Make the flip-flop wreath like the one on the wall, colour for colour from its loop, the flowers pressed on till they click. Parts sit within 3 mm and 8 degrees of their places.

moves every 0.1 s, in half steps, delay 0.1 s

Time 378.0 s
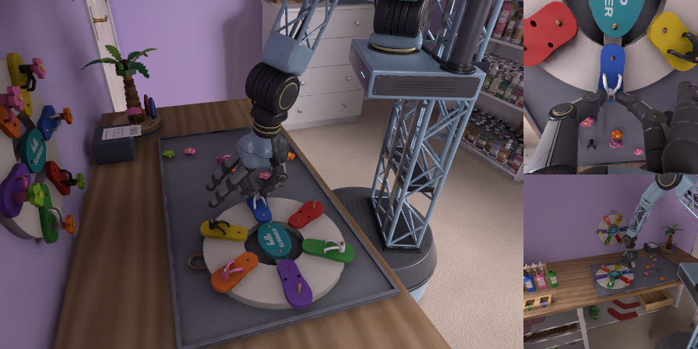C535 R492629419489599509405492471014t500481676i530615665m500518678r470611668e552464451

Rt500497500i500498502m500503500
Rt500493500i500503498m500507500r500504497
Ri500506495m500506500r500509493
Ri500507495m500503500r500511492
Ri500505495m500501500r500509493
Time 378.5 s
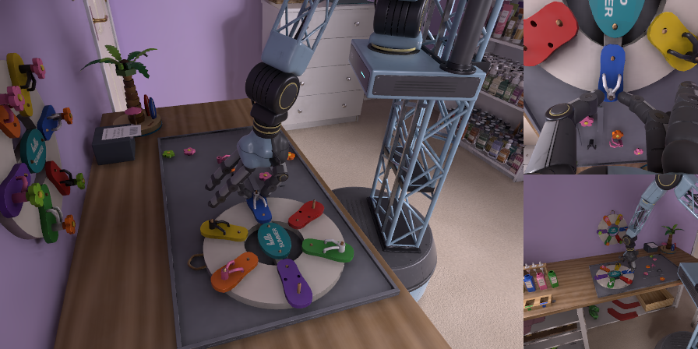C535 R492629419489599509405492471024t500476677i530617664m500523678r470614665e552464451

Ri500506495r500506495
R501496509
R499494519498500499500
R499494536i500501499r500502498
R499496553496500500500
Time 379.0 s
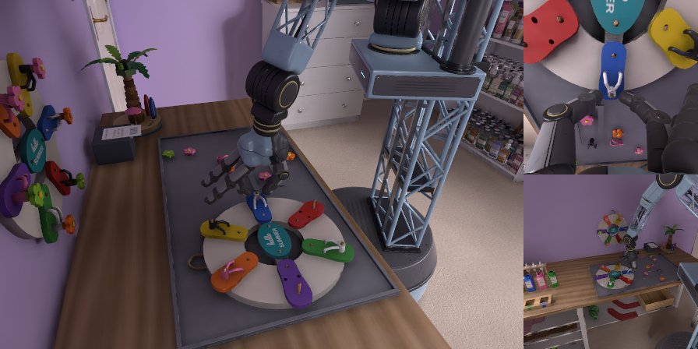C535 R492628421489599509405492471027t500474677i530624657m500524678r470623659e551463452

R495498573
R494498592494502500500
R493500607494502498500
R492498615494500498500
R493498617494500500500e459474577
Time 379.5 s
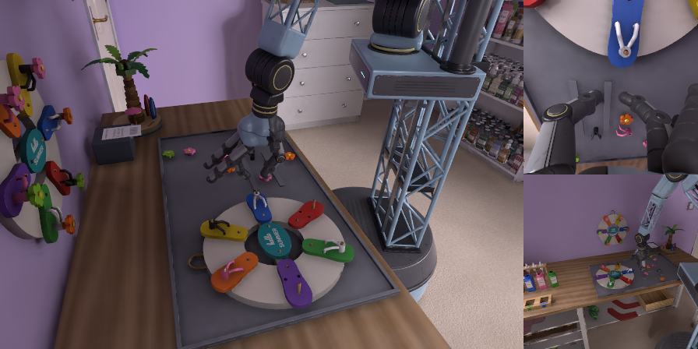C535 R491628442489599504404491472027t500474677i530625657m500524678r470623659e545456465

R493500617492502499500e463476574
R495500606494502498500
R496500588496500499500
R495500567496500499500
R496500550
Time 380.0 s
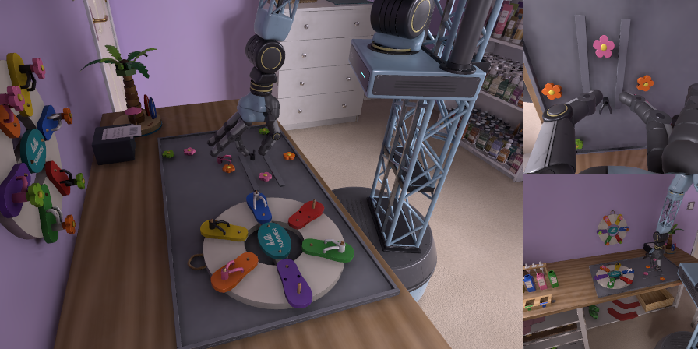C535 R490628470490599499404490473027t500474677i530625657m500524678r470623659e534450485

R497500529
R500500511500500500500
hold
hold
hold
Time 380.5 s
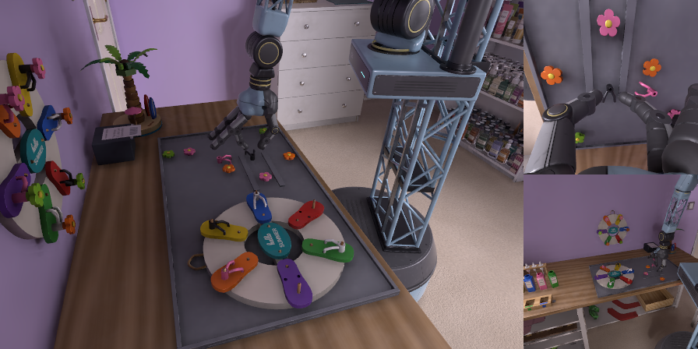C535 R489628477490599497404490473027t500474677i530625657m500524678r470623659e531449492

hold
R499500502
hold
hold
hold
R500512500
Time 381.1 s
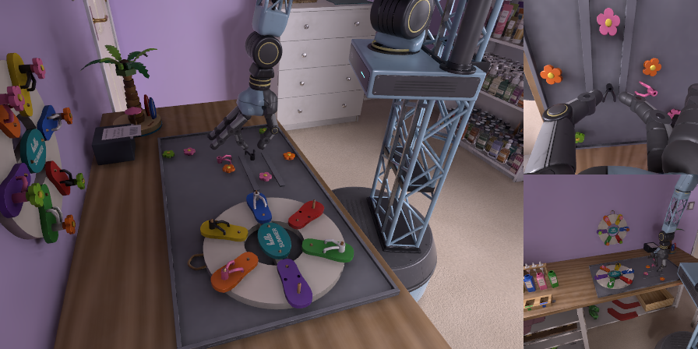C535 R489628477490599497404490473027t500474677i530625657m500524678r470623659e531449492

R498526499
R498534499
R498530499
R499522502
R500516500
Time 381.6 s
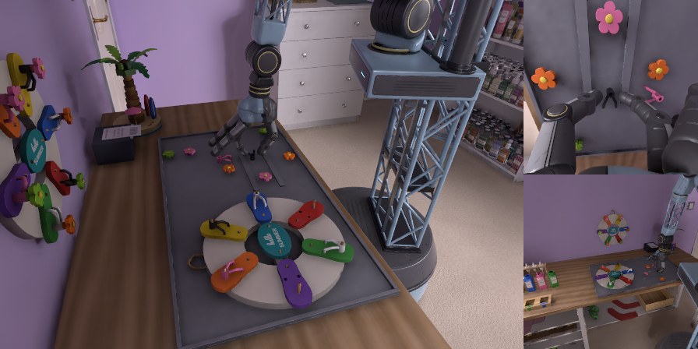C535 R489634477490599498404490473027t500474677i530625657m500524678r470623659e526454490

R500508500
hold
hold
R500500500
Rt500503500m500498500r500502498
Rt500507500m500494500
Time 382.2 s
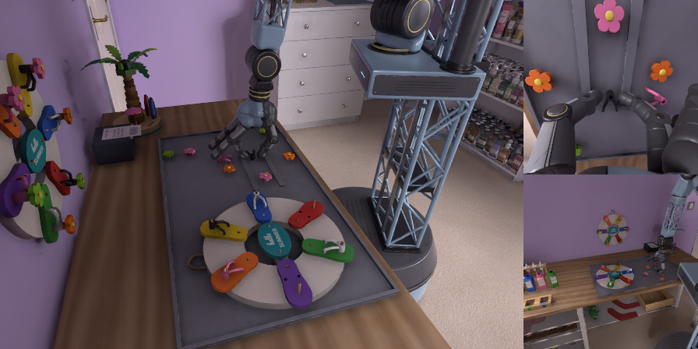C535 R489636477490599498404490473027t500474676i530625657m500524678r470623659e524455490

R500500500
Rt500507500m500494500
Rt500507500m500494500
Rt500506500m500494500
Rt500502499m500497499
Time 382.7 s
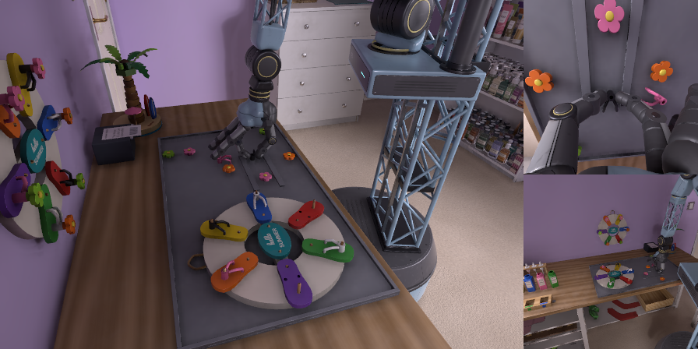C535 R489636477490599498404490473012t500482677i530625657m500518679r470622659e524455490

Rt500503498i500495504m500494497r500499500
Ri500493506r500498502
Ri500493506m500495498r500497502
Ri500492506r500499501
R500492500
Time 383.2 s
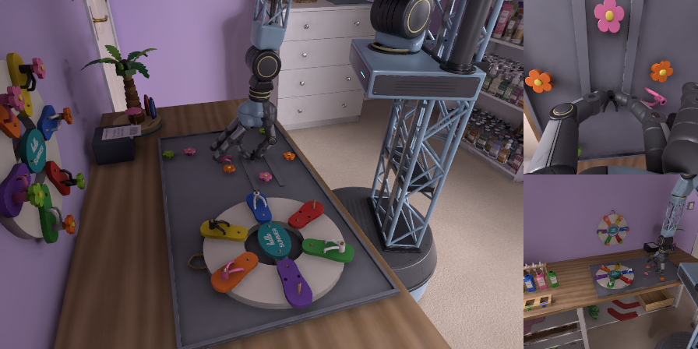C535 R489636477490599498404490473011t500482676i530618663m500517678r470616664e524455490

R503484497498496499500
R509472488498488499500i500496502r500501499
R514462480498480499500
R523458462498464499500
R531458448498450499500i500500501r500498501
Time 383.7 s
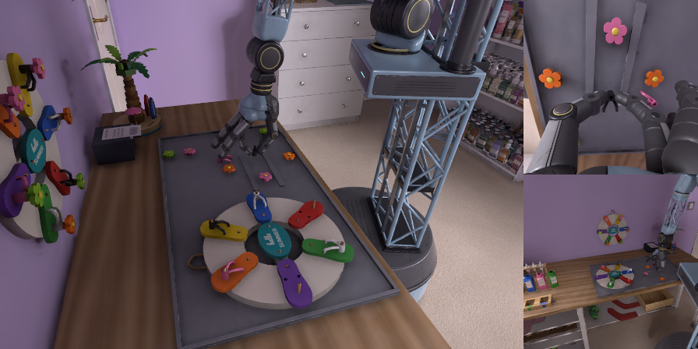C535 R491629474491599495408490462011t500482676i530610667m500517678r470617664e528451492

R539464432496436499500
R546470419497426497500r500497502
R548478416498422495500r500496503
R549486412498420495500
R549494412498418495500
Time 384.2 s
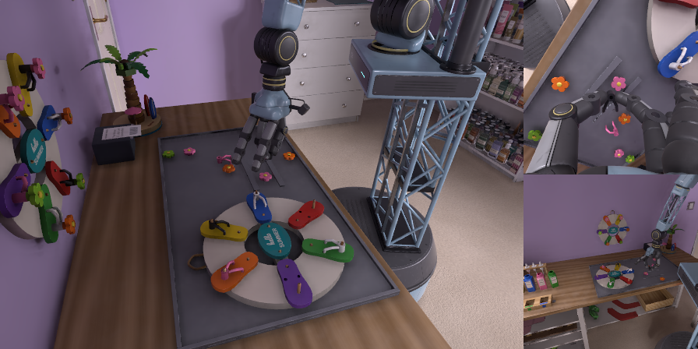C535 R503621454498599489449490414011t500482676i530611668m500517678r470612667e534446496

R551498413498418495500
R550500410498420495500
R550500410498420493500
R549502412500420494500e473536470
R546500415500424496500e478536463
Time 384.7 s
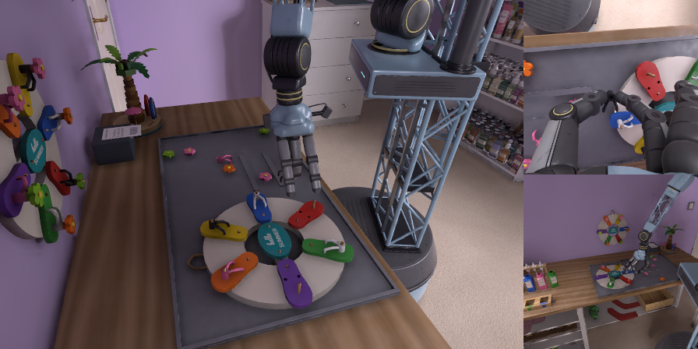C535 R517621430511599492523490403011t500482676i530611668m500517678r470611668e528451492

R542500424500434496500
R535500438501446496500
R526500454501460496500
R522500466501470498500
R512500481500484500500
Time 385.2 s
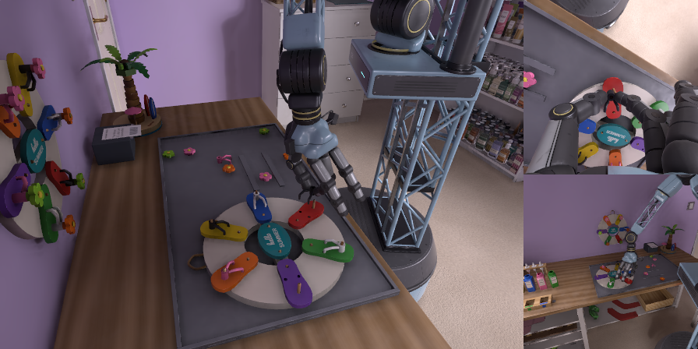C535 R526621413516599501568490427011t500482676i530611668m500517678r470611668e523460483

R504500491498494499500
hold
hold
R501498503500500500500
hold
